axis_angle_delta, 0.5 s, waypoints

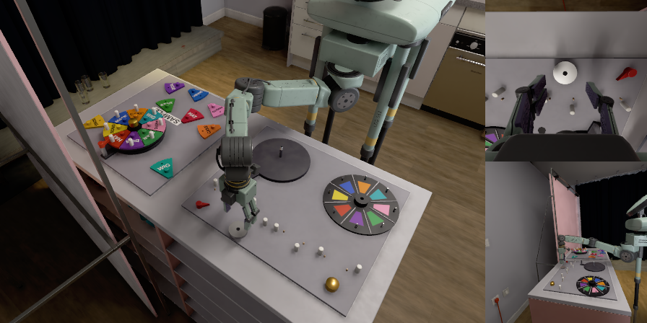R 822 4 84, 0 0 -100, 0 -100 0, 70. Base. Camera 1235 345 855, -54 -43 -72, -61 79 -1

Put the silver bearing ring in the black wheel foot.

position: 0.8 0.2 -5.7
